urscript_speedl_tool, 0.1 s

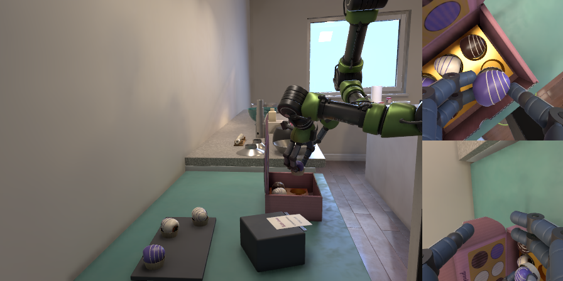R 314 199 1122, -77 57 28, 58 81 -7, 44, tips 0 -31 146, 12 29 147, -12 30 147. L 274 273 992, -7 96 26, 81 -10 57, 35, tips 0 26 145, 12 -28 147, -12 -25 147. Base. Camera 394, -1 18 98, 100 4 0

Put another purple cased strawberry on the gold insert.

speedl(in_tool([0.000, 0.000, 0.000, 0.00, 0.00, 0.00]), a=5) # right
rq_move(166) # right
set_thumb([0.000, 0.000, 0.000]) # right
set_index([0.000, 0.000, 0.000]) # right
set_middle([0.000, 0.000, 0.000]) # right
speedl(in_tool([-0.011, 0.005, 0.052, -0.03, -0.01, 0.03]), a=5) # left
rq_move(214) # left
set_thumb([0.000, 0.000, 0.000]) # left
set_index([0.000, 0.000, 0.000]) # left
set_middle([0.000, 0.000, 0.000]) # left
set_base([0.000, 0.000, 0.00])
